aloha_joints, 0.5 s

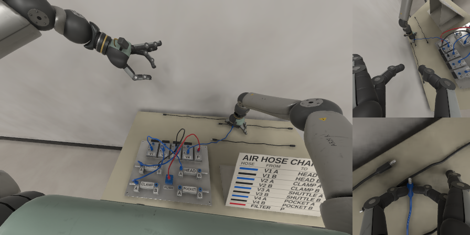R joints 85 25 -128 53 -51 5 -120, 689 -357 854, 18 -17 -97, -42 -90 8, 6, tips 0 -14 128, 23 80 145, 0 10 131, -23 91 138. L joints 116 63 -93 106 -52 37 121, 561 156 1323, 22 -76 -62, -74 29 -61, 30, tips 0 25 145, 23 -101 131, 0 -22 146, -23 -98 133. Torso joints 831. Base. Head 6 49. Camera 133 9 1554, 65 7 -76, 10 -99 0
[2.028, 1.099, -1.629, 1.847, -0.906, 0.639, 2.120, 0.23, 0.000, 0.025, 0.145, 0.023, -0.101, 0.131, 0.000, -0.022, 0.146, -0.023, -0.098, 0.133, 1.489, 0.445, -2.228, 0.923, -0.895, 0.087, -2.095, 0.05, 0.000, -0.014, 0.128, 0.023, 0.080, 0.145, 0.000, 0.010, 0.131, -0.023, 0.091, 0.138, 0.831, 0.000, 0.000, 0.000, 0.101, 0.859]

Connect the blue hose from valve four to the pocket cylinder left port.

[2.029, 1.101, -1.628, 1.851, -0.907, 0.638, 2.122, 0.24, 0.000, 0.026, 0.144, 0.023, -0.103, 0.128, 0.000, -0.023, 0.146, -0.023, -0.103, 0.129, 1.587, 0.557, -2.204, 1.155, -0.947, 0.007, -2.043, 0.00, 0.000, 0.002, 0.118, 0.023, 0.078, 0.145, 0.000, -0.016, 0.112, -0.023, 0.079, 0.145, 0.831, 0.000, 0.000, 0.000, 0.102, 0.856]
